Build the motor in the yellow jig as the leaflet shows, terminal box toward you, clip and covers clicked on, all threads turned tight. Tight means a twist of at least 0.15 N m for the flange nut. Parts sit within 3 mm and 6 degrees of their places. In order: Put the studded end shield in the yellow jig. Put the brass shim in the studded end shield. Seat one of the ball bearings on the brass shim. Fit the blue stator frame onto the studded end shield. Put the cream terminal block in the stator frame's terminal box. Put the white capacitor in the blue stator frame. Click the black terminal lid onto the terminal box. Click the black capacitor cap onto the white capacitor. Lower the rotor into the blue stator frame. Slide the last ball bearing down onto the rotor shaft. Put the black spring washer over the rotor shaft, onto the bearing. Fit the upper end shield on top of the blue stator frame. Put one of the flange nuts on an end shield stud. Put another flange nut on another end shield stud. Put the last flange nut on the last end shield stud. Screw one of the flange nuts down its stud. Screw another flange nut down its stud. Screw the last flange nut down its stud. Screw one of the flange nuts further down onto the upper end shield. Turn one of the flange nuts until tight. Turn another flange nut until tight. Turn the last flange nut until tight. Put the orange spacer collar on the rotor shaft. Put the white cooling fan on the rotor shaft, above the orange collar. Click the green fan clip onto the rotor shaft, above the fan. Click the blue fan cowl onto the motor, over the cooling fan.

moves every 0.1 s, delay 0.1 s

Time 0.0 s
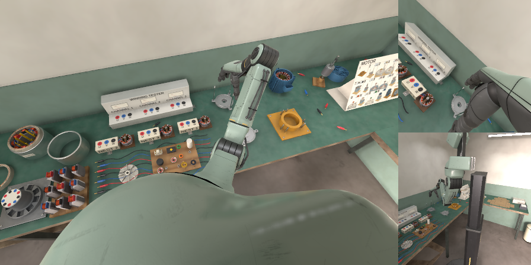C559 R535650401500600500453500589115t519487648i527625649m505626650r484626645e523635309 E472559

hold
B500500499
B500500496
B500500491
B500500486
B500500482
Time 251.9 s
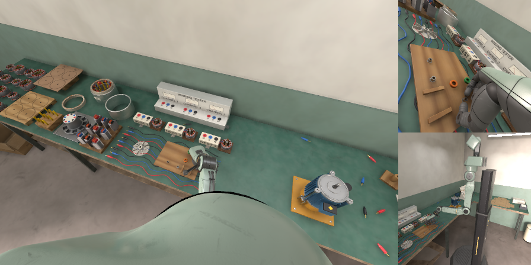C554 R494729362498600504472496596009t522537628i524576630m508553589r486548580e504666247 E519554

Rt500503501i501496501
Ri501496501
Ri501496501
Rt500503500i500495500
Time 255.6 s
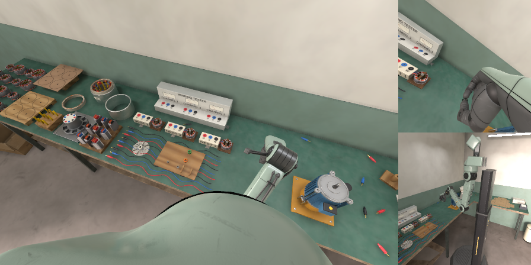C554 R575676343500600504548496588000t522541629i525567630m508553582r486549574e516664256 E519554

R563500485499518499500
R563500485500518499500
R563500486500518499500
R563500486500518499500
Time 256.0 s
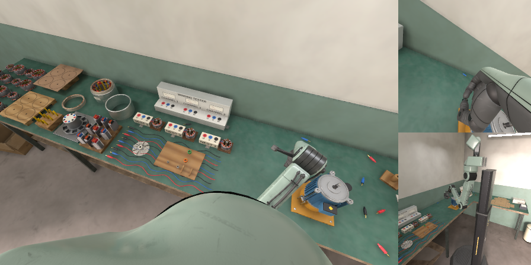C554 R602675336501600504570497572000t522541629i525567630m508553582r486549574e526661261 E519554

R563500486499518498500
R563500485499518498500
R562500486500518499500
R558500487500517499500
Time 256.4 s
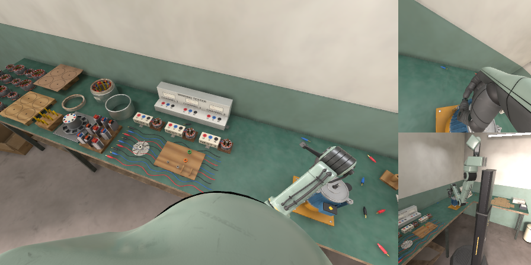C554 R629676329502600502586497551000t522541629i525567630m508553582r486549574e540656266 E519554

R543505490500512498500
R525510494500507498500
R511508498
R503502500500501499500
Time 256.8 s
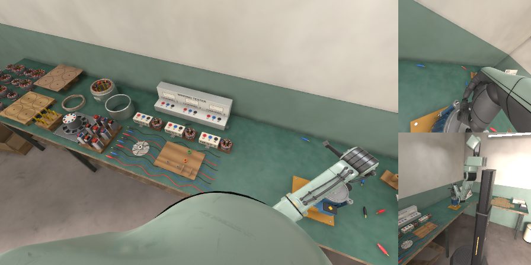C554 R648678325502600502594497534000t522541629i525567630m508553582r486549574e549651269 E519554

hold
hold
R498504503499500499500
R496508505
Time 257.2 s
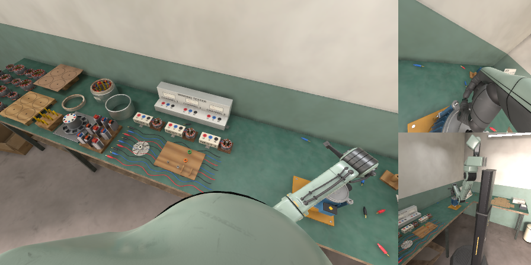C554 R649678325503600502594496533000t522541629i525567630m508553582r486549574e550651269 E519554

R495509505499500499500
R496508504
R499506502
R501504500
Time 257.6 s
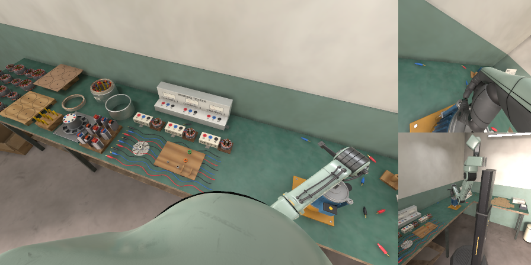C554 R647682327504600501594496533000t522541629i525567630m508553582r486549574e548652269 E519554

R502502500
R502502500
hold
R501501499
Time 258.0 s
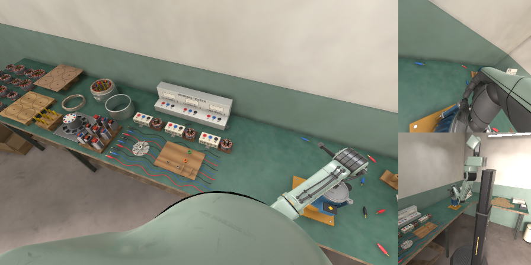C554 R648683327504600501594496533000t522541629i525567630m508553582r486549574e548652269 E519554

R501502499
R501502500
hold
R500502500
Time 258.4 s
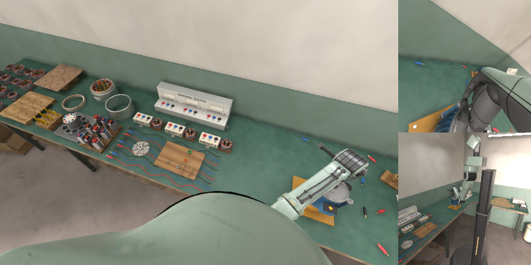C554 R648684327504600501594496533000t522541629i525567630m508553582r486549574e548652269 E519554

R500503500
R500504500t500503499i500499500r500500499
hold
R500501500
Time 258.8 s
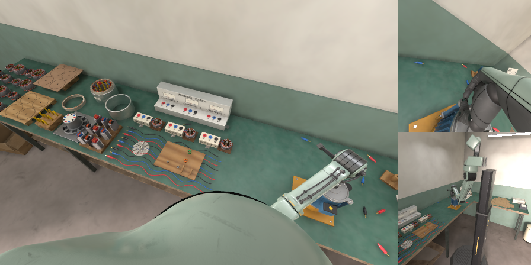C554 R649685327504600501594496533000t522541629i525567630m508553582r486549574e548652269 E519554

hold
R500501500500500500500
Rt500502499
Rt500501500
Rt500499500i500501500
R500500500
R501499500t500499500
R501491498t500499500i500502500
R502484495t500497500i499503500
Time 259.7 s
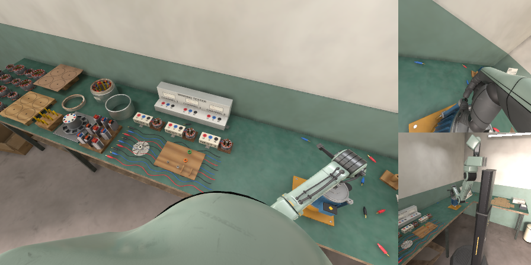C554 R648685327505600501594495533001t522540629i525568630m508553582r486549573e548652269 E519554

R503483492i499504500m500500501r500500501
R503486490t500499500i499503500m500499504r500499504
R502492493t500501500r500499505
R501497498t500502500i500501500m500499504r500500505
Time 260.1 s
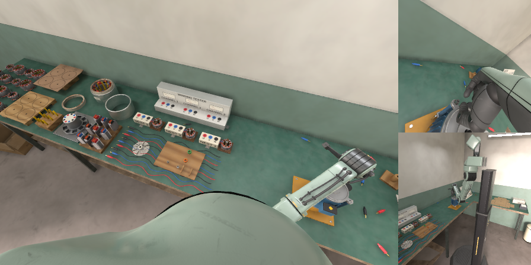C554 R650678323505600501594495533006t522537629i524572630m508552583r486549574e549651269 E519554

Rm500500503r500500503
Rm500500503
R498499501t500499500i499502500m500501502
R491493502500499500500t500497500i499503500m500501502
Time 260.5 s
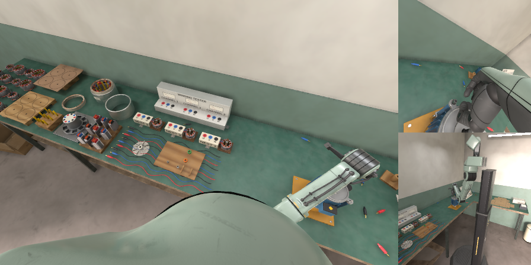C554 R650678323504600501594495533004t522539629i524573630m508552588r486548579e550651268 E519554

R480487503500497500500
R462490507500495500500
R446497510500493500500
R438500512500492500500
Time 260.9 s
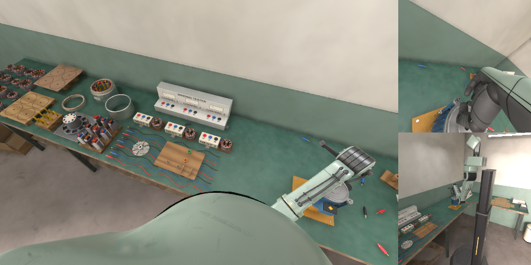C554 R640674325505600501593495537008t522537629i523576631m508553590r486548579e544654268 E519554

R436500512500492501500
R436501512499492501500
R437501512499492501500
R437501512500492502500
